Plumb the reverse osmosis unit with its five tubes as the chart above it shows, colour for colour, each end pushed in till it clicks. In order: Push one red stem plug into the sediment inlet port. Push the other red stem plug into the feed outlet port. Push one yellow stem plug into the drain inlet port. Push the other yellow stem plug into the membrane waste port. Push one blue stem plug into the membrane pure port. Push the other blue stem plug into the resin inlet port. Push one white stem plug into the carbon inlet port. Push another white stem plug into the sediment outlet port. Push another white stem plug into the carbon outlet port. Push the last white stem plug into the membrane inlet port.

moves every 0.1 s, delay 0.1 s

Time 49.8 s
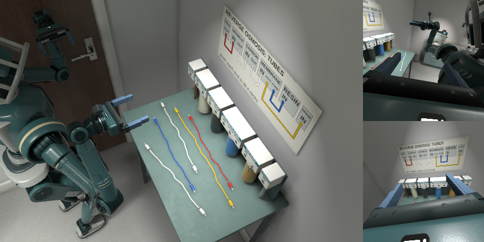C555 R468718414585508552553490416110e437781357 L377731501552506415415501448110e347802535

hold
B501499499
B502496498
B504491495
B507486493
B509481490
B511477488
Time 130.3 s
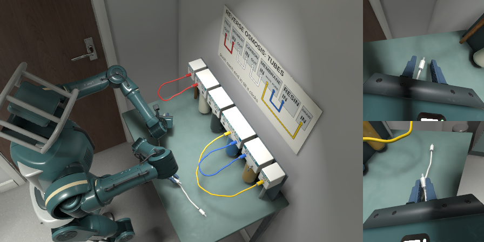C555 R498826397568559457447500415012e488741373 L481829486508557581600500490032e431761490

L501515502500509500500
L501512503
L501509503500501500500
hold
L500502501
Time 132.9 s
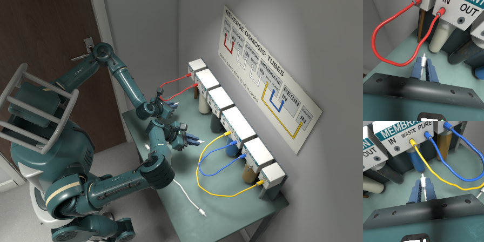C555 R523791427579559513517500401012e485721355 L498800481559558557569501428012e420738502

R518475523501484500500e499495490 L531467500500517499500
R515479518500486500500 L528476501500515500500
R511485514500490500500 L524487503500511500500
R506491509500494500500 L519498503500506500500
R503496504 L514505503500503500500
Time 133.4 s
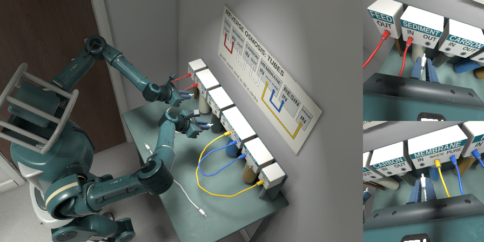C555 R532780437573560533541500409012e484718350 L512785481572557539547500412012e415733504

L508508503
R501500500 L504505503
R502500501 L503502502
hold
R501501501
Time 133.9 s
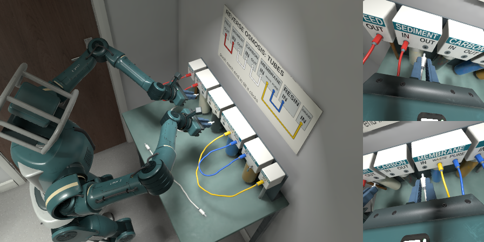C555 R533778439572560535544500410012e484719350 L518787482574557536543500410012e417735503

hold
R500500500 L500500500
hold
hold
L502500501500501500500
L504500502
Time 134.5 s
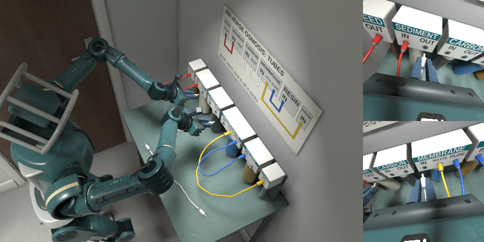C555 R533778439572560535544500410012e484719350 L518787482574557536543500410012e417735503

L506500503500501500500
L506499503500501500500
L505499503500501500500e501497498
L505499503500501500500
L506499503
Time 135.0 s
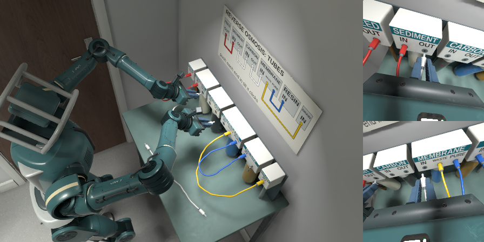C555 R533778439572560535544500410012e484719350 L521787484574557534542500409012e418735503

L506501503
L507500503
L507499504
L507500503
L509500504
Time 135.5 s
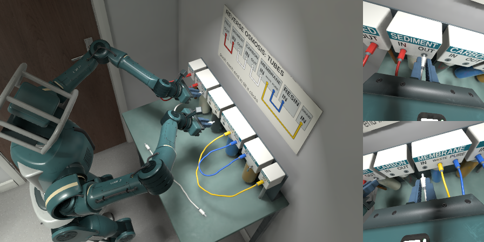C555 R533778439572560535544500410012e484719350 L524787485574558534541500409012e419736502

L510500505
L511500505
L512500506
L513500506
hold
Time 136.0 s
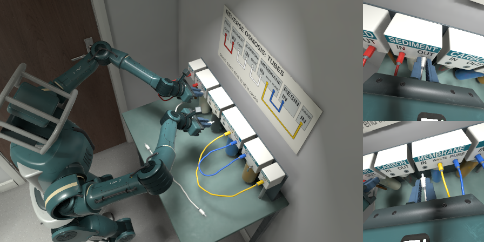C555 R533778439572559535544500410012e484719350 L526787486573559534542500409012e420736501

hold
L506500503
L502499501
L500499500
L499499499
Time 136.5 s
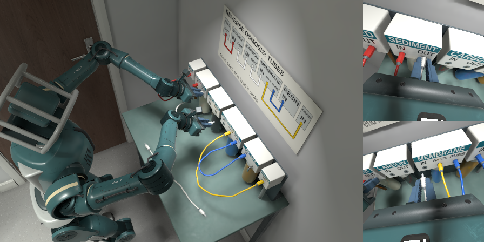C555 R533778439572560535544500410012e484719350 L526787486574558534542500409012e420736501

hold
hold
L499499499500501500515
hold
hold
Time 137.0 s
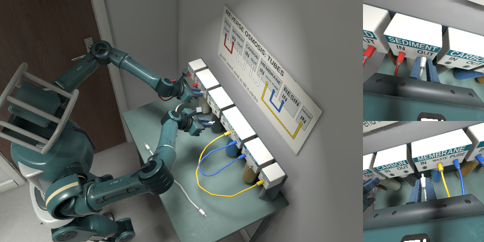C555 R533778439572560535544500410012e484719350 L526787486574558533541500409020e420736501

hold
hold
L498498499
R499500501 L495494498
R497500507 L490488498
R493501516 L484484501500499500504e487488507
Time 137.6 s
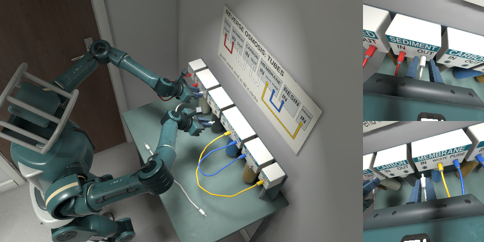C555 R533778439572560535544500410012e484719350 L525786486574558533541500409027e419736502

R487503529 L475484508e478486513
R482503540 L467486515500499500510e470488519
R480504546 L461489523e462492524
R481506545 L457491528500500499514e455496526
R489509536 L457493529
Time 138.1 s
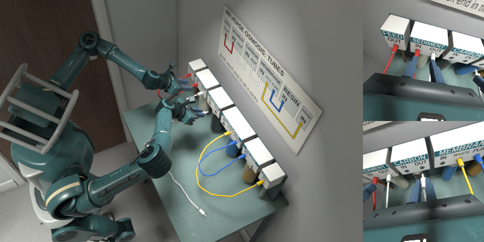C555 R526780456572560535544500410012e482721366 L510778491574557534542500409036e406730510

R498512525 L459493527500499500500
R505514514501499500500 L467494522
R508512507 L477496515
R507508503 L489498508
R504503501 L497500503500500500503
